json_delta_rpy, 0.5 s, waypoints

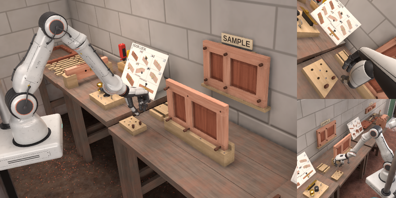R 602 246 132, 18 3 -98, 75 64 16, 22, tips 21 45 176, 34 88 178, 9 88 178, -14 58 94, -30 56 85. Base. Camera 366 -1382 1044, 16 87 -46, 97 -23 -10

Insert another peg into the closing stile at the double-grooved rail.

{"arm": {"position": {"x": -11.0, "y": 8.1, "z": -70.4}, "rotation": {"roll": -11.6, "pitch": 1.7, "yaw": 11.0}, "grip": 0.17, "thumb": {"thumb_x": 0.0, "thumb_y": -0.1, "thumb_z": 0.0}, "index": {"index_x": -0.8, "index_y": 0.3, "index_z": 0.0}, "ring": {"ring_x": -0.2, "ring_y": 0.0, "ring_z": -1.0}, "little": {"little_x": 0.5, "little_y": 0.0, "little_z": 0.3}}}
